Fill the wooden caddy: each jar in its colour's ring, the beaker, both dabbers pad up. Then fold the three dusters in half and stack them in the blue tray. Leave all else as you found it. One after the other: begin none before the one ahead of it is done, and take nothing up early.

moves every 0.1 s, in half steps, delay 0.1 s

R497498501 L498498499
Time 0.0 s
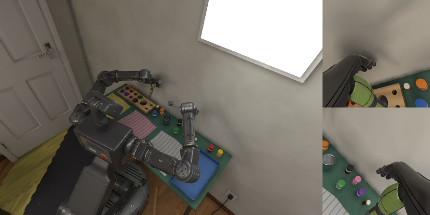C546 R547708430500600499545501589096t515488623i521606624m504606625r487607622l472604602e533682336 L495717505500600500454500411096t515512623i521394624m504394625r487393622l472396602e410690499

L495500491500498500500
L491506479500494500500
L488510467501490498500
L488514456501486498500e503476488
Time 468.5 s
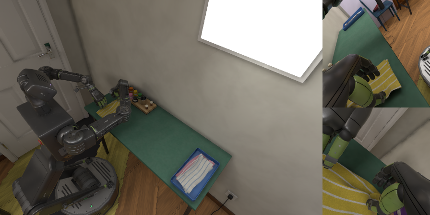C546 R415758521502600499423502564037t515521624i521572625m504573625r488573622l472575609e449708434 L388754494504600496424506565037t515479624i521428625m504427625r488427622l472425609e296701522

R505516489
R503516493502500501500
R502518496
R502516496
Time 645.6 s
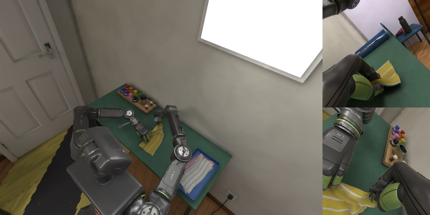C546 R502747452504600497434505575000t515535623i521546624m505545625r487547622l472549609e532700363 L483765424530592474430540559000t516463625i524449626m504449626r487452622l472451609e383712436

L502496496
hold
L502496496
hold
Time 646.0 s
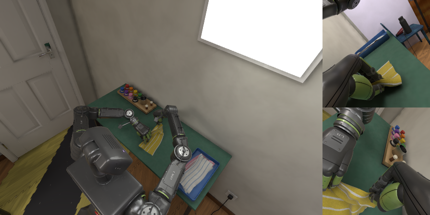C546 R502747452504600497434505575000t515535623i521546624m505545625r487547622l472549609e532700363 L483764424530592474430540559000t516464626i526451625m504448627r487452622l472451609e383712436

L502496496
hold
L501496498
hold
L499496497
hold
L501496498
hold
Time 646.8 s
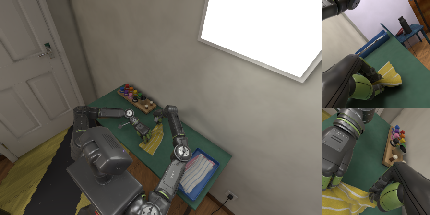C546 R502747452504600497434505575000t515535623i521546624m505545625r487547622l472549609e532700363 L483764424530592474430540559000t516464626i526451625m504448627r487452622l472451609e383712436

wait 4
L500496496
L500494496502500501500
L499490497503500503500
L499488497503500503500
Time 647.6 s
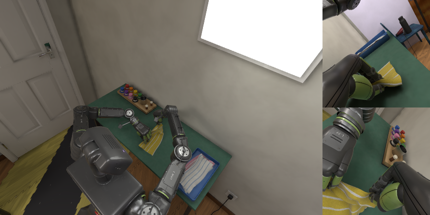C546 R502747452504600497434505575000t515535623i521546624m505545625r487547622l472549609e532700363 L483763424529592475430538560000t516464626i526451625m504448627r487452622l472451609e383711436

L498488495503500503500
L498486495505500504500
L498484495506500507500
L498482495508500508500
